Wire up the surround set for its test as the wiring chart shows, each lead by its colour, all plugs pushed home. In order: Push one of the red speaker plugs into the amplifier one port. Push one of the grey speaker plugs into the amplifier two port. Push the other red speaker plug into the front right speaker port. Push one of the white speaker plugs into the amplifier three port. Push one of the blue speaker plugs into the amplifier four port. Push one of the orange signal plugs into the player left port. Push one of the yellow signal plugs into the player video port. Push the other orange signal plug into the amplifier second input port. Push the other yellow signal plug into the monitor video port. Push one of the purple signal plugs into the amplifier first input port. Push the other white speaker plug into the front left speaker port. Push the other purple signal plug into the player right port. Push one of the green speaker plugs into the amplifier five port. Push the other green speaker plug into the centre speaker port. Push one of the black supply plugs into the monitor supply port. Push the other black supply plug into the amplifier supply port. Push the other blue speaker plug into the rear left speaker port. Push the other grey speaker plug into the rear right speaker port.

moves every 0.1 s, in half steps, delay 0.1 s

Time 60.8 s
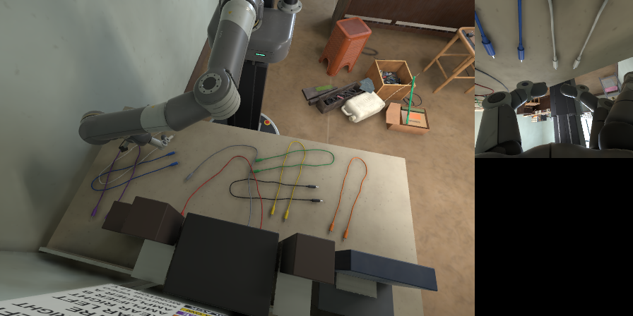C564 R422697371539581544437489577022t500476658i530624657m500522660r470625657e489613346

R499508504500494502500
R500502500
hold
hold
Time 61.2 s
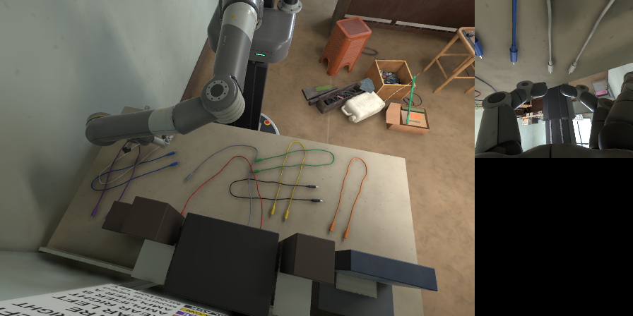C564 R421700373535581546432488573022t500476658i530624657m500522660r470625657e492617346

R500510500
R502522500
R503538503500498500500
R505550503500496500500
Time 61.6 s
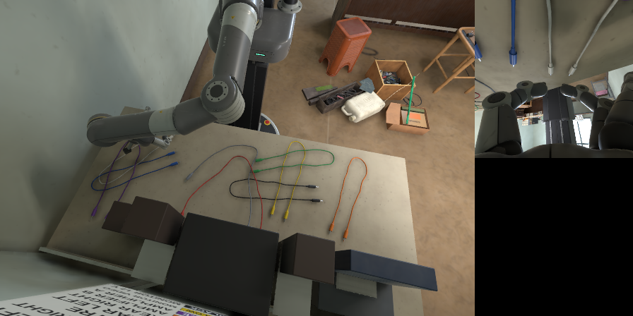C564 R422702373535581546432488573022t500476658i530624657m500522660r470625657e492618347

R503548503
R502538500
R502524500
R500514502
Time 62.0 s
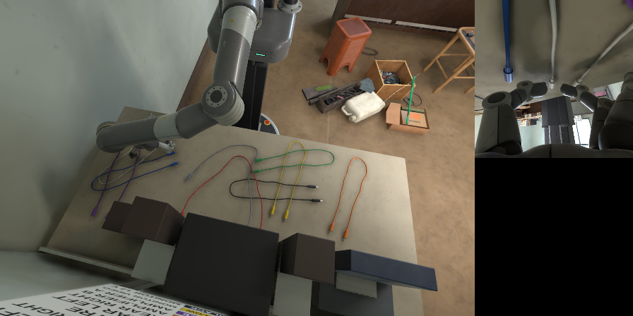C564 R422712374535581547431488572022t500476658i530624657m500522660r470625657e491623348

hold
R500500500
hold
hold
R500504500t500504500m500495500
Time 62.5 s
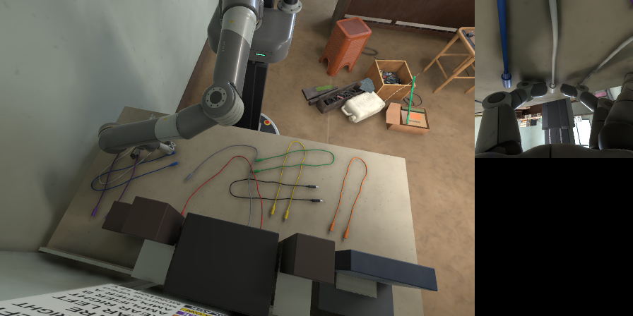C564 R422713374535581547431488572022t500477658i530624657m500522660r470625657e491624349

R501508502500502500500
Rm500495500
R499508504t500503501m500495500
Rm500495500
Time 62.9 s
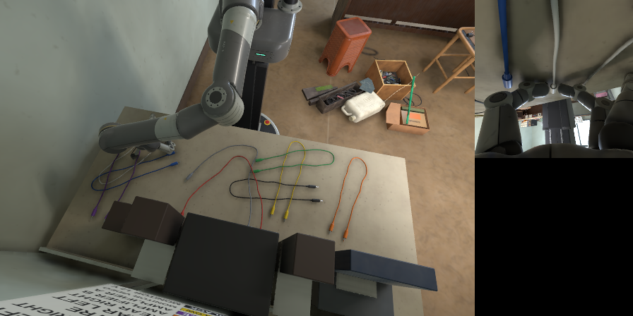C564 R423714374535582546432489572014t500480657i530624657m500517660r470625657e491624349

Rt500502501m500495500
Rt500503501m500495500
Rt500503501m500495500
Rt500503501m500495500
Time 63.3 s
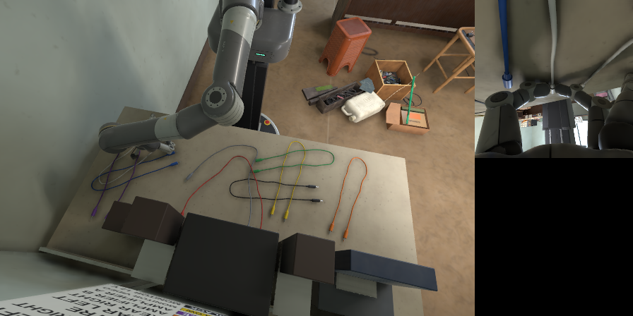C564 R423714374535582546432489572006t500482657i530624657m500511660r470625657e491624349

Rt500501500m500496497
Rt500506497i500494505m500488492r500497503
Rt500511494i500493506m500481486r500493506
Rt500513493i500493506m500479485r500491508
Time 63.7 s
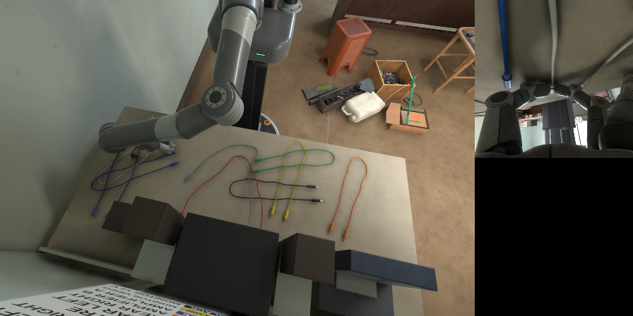C564 R423714374535582546432489572005t500482657i530622659m500510660r470623658e491624349

Rt500514493i500492506m500478485r500492506
R499506504r500492506
R499504504i500492506r500493505
R500502502i500492506
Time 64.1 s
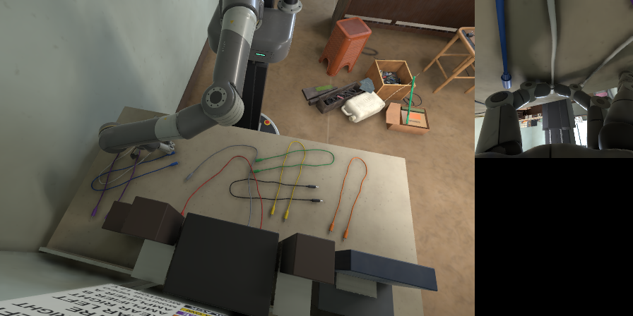C564 R422714374534582546432488572005t500482657i530618662m500510660r470610669e491624349

R501496502
R501486502t500514492i500492506r500501499
R502466500i500492505e505486495
R505448503500504500500t500513492i500492505m500481488e510476492
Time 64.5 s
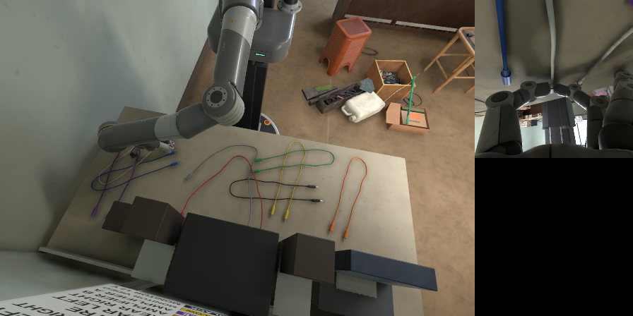C564 R422711374535582546432488572004t500482658i530611668m500509660r470605672e492623348

R517436508502512500500t500510494i500492505m500486492r500503498e513462489
R529430515502520500500t500507496i500492505m500490495r500503498
R548436522504534501500t500508495i500492504m500489494r500504497
R564446525504546501500t500509494i500495502m500487492
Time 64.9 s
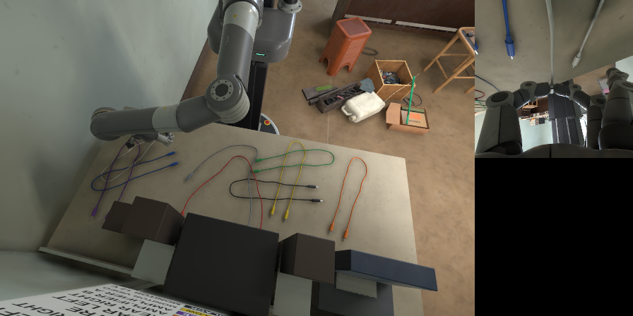C564 R427697376539582543441487580004t500482658i530602673m500509660r470603674e495616346

R573458521506552501500t500511493i500497501m500485490r500505497
R577468514506556499500t500512493i500496501m500483489
R575474503506556499500t500513492m500481488e509440496
R573478497506556499500t500515491m500479486
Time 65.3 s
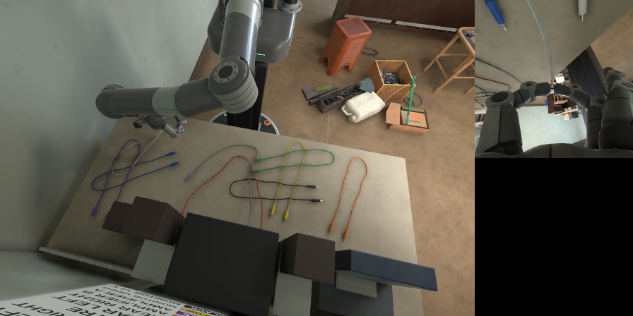C564 R444688380552581527478483596004t500482658i530596676m500510660r470606672e499601343

R572484490506558499500
R570488482507558497500t500516490m500477485
R568490473507558497500m500477486
R566492464505556497500e517438508
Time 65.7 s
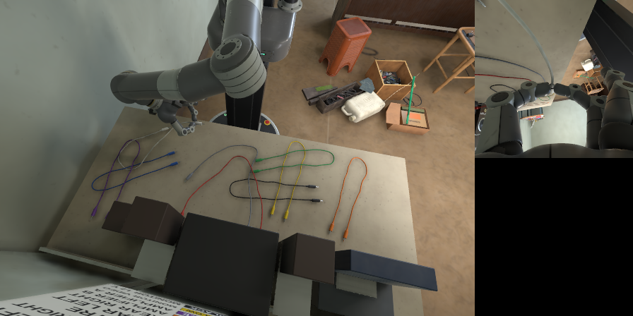C564 R460685376559580506520478595004t500482658i530594676m500510661r470607671e502587343

R566494456505556497500e524442510
R563496449505556497500e526442512
R561500441503556497500e525440514
R561506432503556495500e531444516
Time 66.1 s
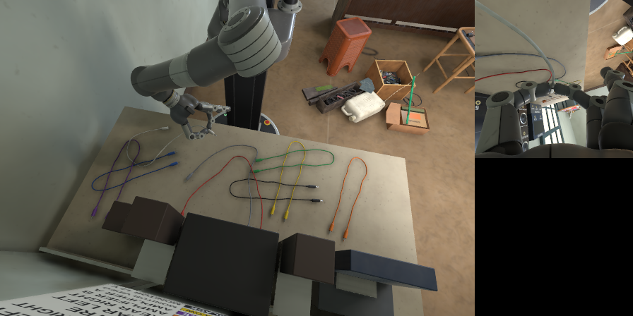C564 R474684366558580483558474577004t500483658i530594676m500510662r470607671e508573346

R559508424503558495500e537446519
R557510417503558495500e544450521
R554512410503556495500
R554516404501554496500
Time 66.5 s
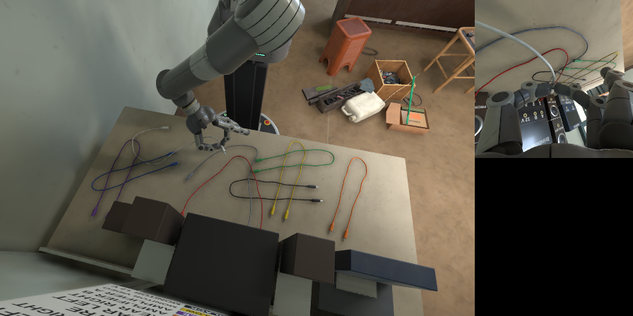C564 R487686348549578462584469544004t500483658i530594676m500510662r470607671e516562350

R551518397501554496500
R548522394501552496500e558482522
R542528391499550496500e560498516
R538532392499546498500e554508513
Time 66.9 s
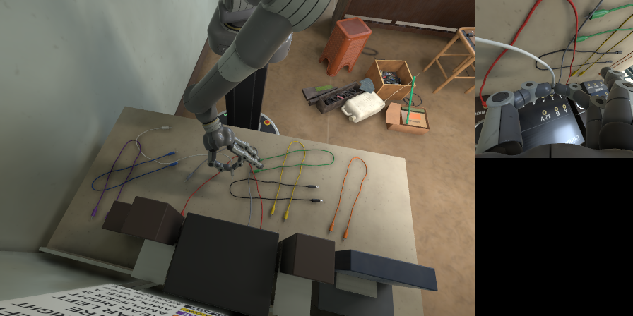C564 R498691325534578446593465508004t500483658i530594676m500510662r470608671e527555355

R530534398499538498500e546518507
R522536407499530498500e535528500
R511536420498520500500
R500532432498512501500
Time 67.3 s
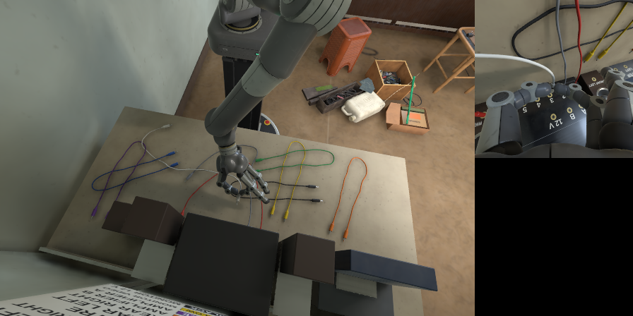C564 R504698303520577439591462483004t500483658i530594676m500510662r470608671e537559356

R492526447m500476483
R491520461
R493514476500500500500
R497506487t500514491m500478485
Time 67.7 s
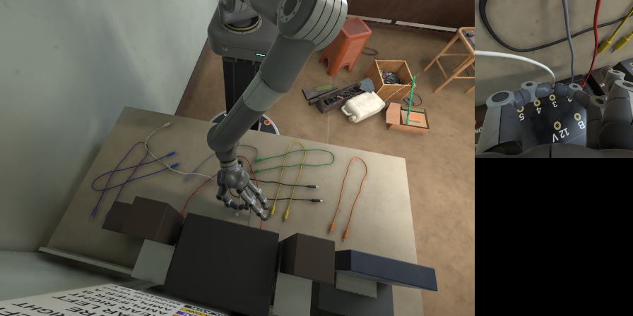C564 R503703294518576438590462480004t500483658i530594676m500510662r470608671e536565353

R497502495t500512492i500499501m500480487
Rt500509495i500497502m500486491r500499501
Rt500508495i500498501m500488492
R500500500i500499500
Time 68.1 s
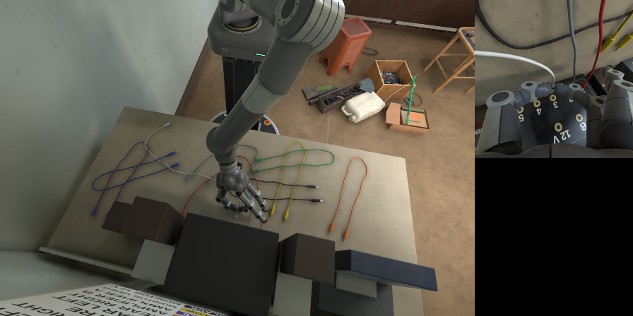C564 R502704292518576438590462480004t500483658i530593677m500510662r470607671e535566353

Ri500501499r500501499
hold
Ri500502500r500500499
Ri500508497r500507495
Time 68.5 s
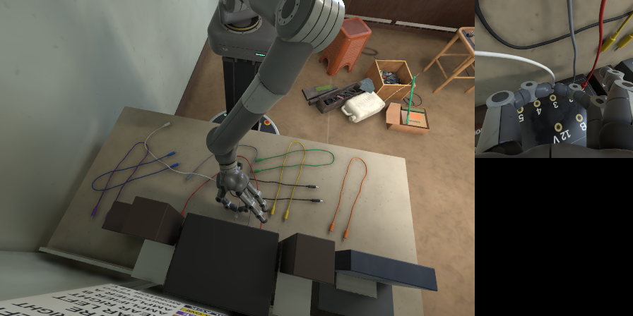C564 R502704292518576438590462480004t500483658i530593676m500510662r470607671e535566353

Ri500514493r500512492
Ri500513493r500513491
Ri500513492r500511491
Ri500513491r500507494
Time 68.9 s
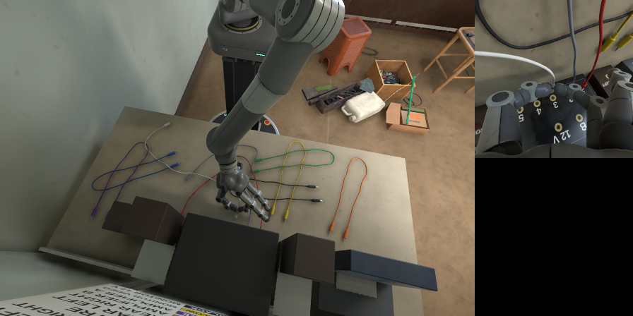C564 R502704292518576438590462480004t500483658i530606670m500510662r470618663e535566353

Ri500512491r500505496
Ri500512491
Ri500508493r500505496
hold
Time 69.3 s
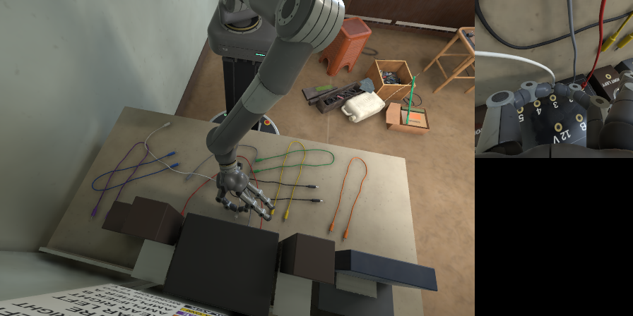C564 R502704292518576438590462480004t500483658i530621660m500510662r470624658e535566353

hold
R499500494500498502500
R497500487498496501500
R495500476494492501500
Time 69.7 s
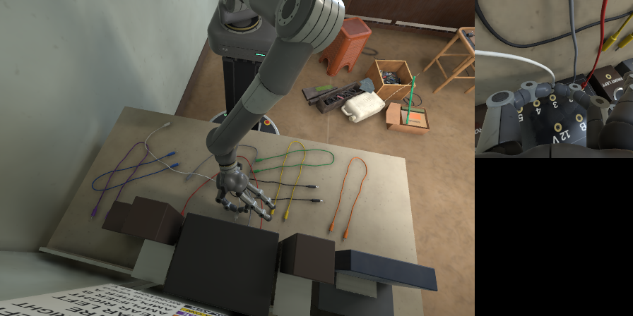C564 R502704291518576438591463481004t500483658i530624657m500510662r470624657e536566353

R494498466492488500500e490522489
R493498468494490501500e492518492
R495500476
R497498485
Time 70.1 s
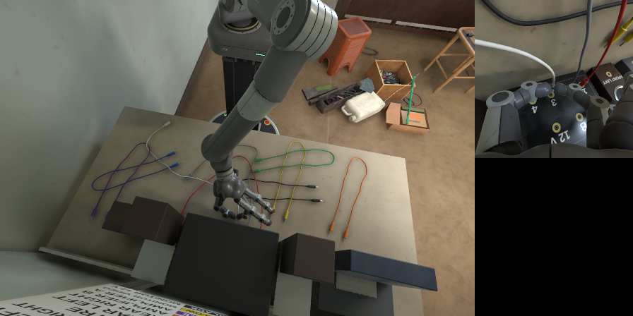C564 R501704284522574436592463489004t500483658i530624657m500510662r470624657e533569351

R498498491
hold
hold
hold
R499500496
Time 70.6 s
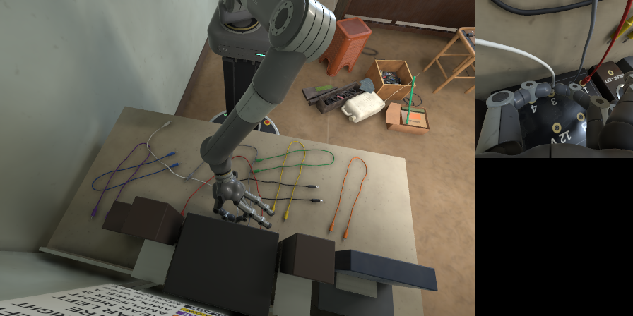C564 R500704283522573436592463489004t500483658i530624657m500510662r470624657e533570351

R497500493
R498500491500498500500
R498498491
R496498489498498501500
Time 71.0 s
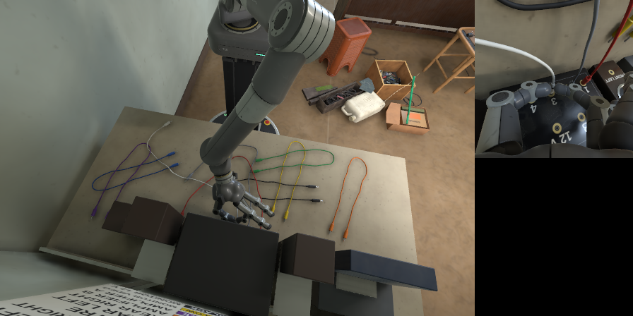C564 R500704281523573436592463490004t500483658i530624657m500510662r470624657e532570350

R497498487498496501500
R497500487
R498500489498498500500
hold
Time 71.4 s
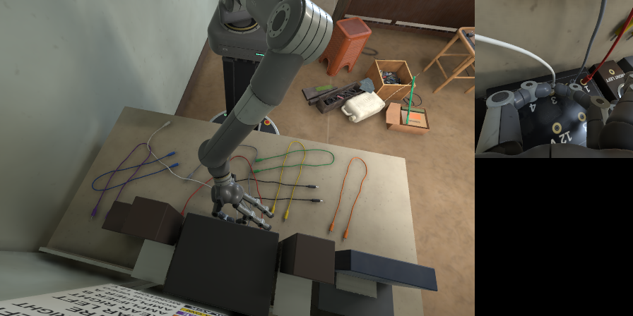C564 R500704280523573436593463492004t500483658i530624657m500510662r470624657e531571350

R500500492
hold
hold
hold
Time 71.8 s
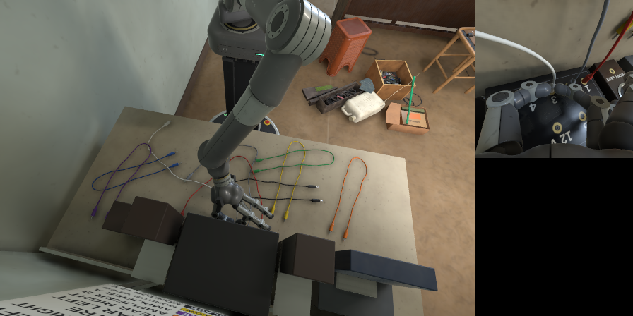C564 R500704279524573435593463492004t500483658i530624657m500510662r470624657e531571350

hold
hold
hold
hold
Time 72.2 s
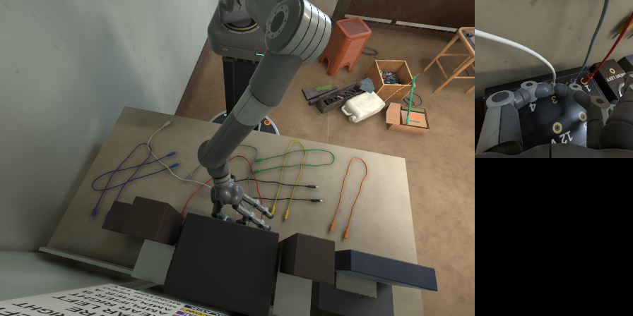C564 R500704279524572435593463492004t500483658i530624657m500510662r470624657e531571350

hold
R500502498t500505497m500492495r500502498
R500502500t500501499m500498499r500501499
R500502502t500499500m500501500r500501500
R500504502498500501500t500497500m500503500r500501500
R501508502492500500500t500496500m500504500
R505510503485500501500t500495500m500507500
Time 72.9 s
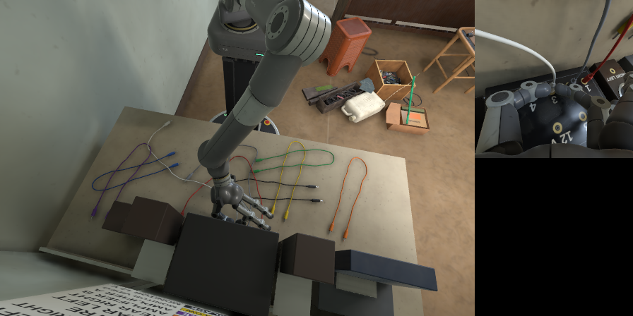C564 R499704279523572435593463493006t500482657i530624657m500512661r470624657e531572350

R503508503485500501500t500498500m500507499r500502498
R504506501487500501500t500501500i500501500m500505499
Rm500501499r500505496
Rr500505496
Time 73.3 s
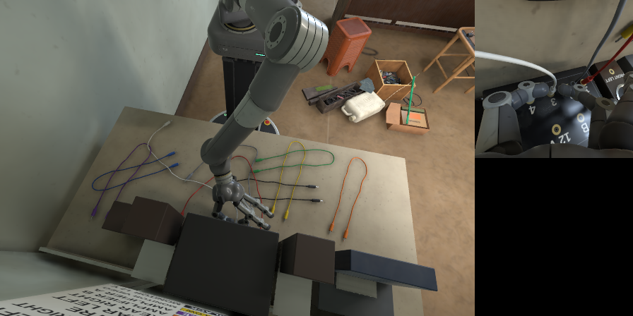C564 R500706279523565428593463496016t500479657i530624657m500519660r470620661e531575349

hold
Rm500499500
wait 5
Rt500504500m500495500
hold
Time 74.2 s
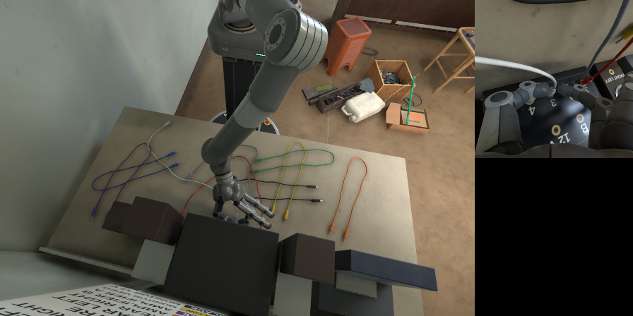C564 R500706280523565427593463497014t500481658i530625657m500518660r470623658e531576349

Rt500504500m500495500
Rt500498500m500495500
Rt500500499m500498499
Rt500504497i500496504m500491495r500499501
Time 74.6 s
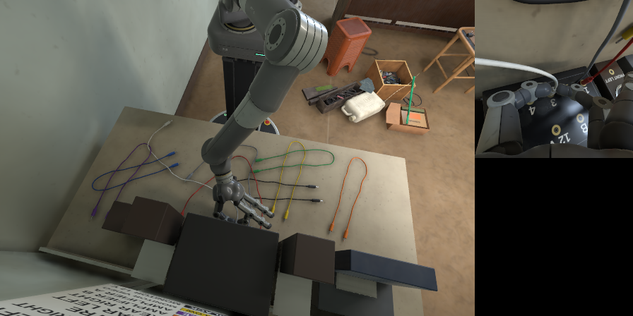C564 R500706280523565427593463497007t500483658i530625657m500512661r470623658e531576349

Rt500510495i500493506m500486491r500495504
Rt500513493i500493506m500483488r500491507
Rt500513493i500492506m500482488r500491507
Rt500514492i500492506m500480487r500492506
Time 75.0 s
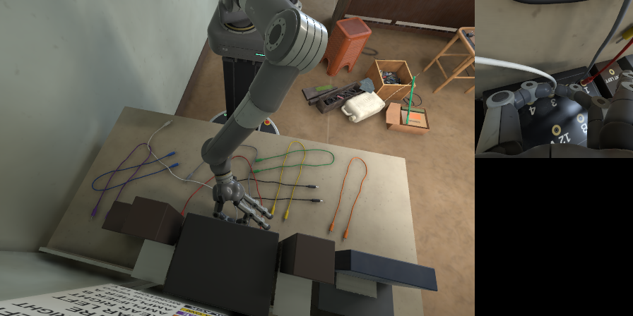C564 R500706280523565427593463496003t500484657i530618662m500510659r470617664e531576349

Ri500492506r500492505
R502498500498500500500t500514492i500492505r500492505
Ri500492505r500492505
Ri500492505r500492505
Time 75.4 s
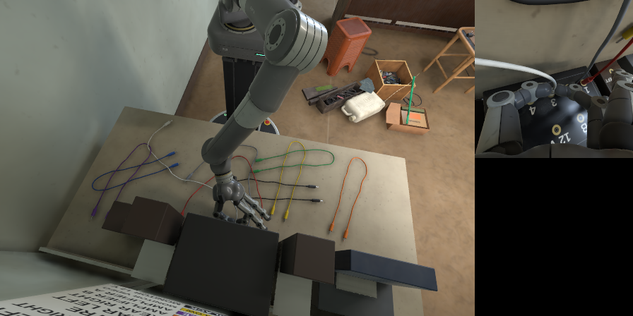C564 R500706280523565427593463496003t500484658i530608669m500510659r470607670e531576349

Rt500515492i500492505m500479487r500492504
hold
R500498498
R501498494i500499500r500496502
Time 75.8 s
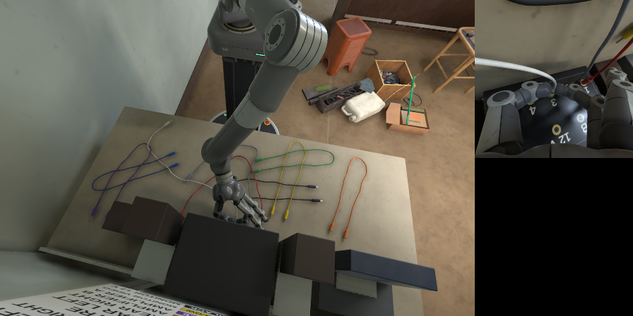C564 R500706280523565427593463496003t500484658i530600674m500510660r470598675e531576349

R501496488
R500496484
R499494479t500515491i500498501
R497494477
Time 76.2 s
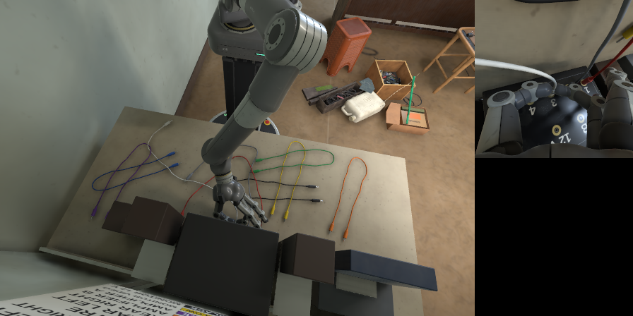C564 R500706279523565427593463496003t500484658i530599674m500510659r470595676e530576349

R498492475
R497494479
hold
hold
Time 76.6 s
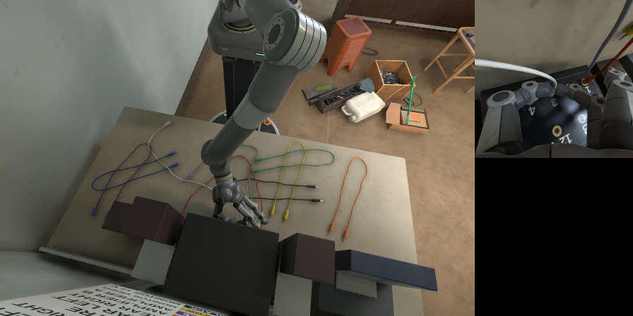C564 R500706278523565428593463496003t500484658i530598675m500510659r470595676e530576348

R498494481t500514492m500480488r500501499
R500494484t500507495i500510494m500490493r500511494
R498496489t500497500i500521487m500504499r500517491
R499498494500500500500t500492501i500520487m500511501r500522487
R500496500t500491502i500515489m500512502r500518488
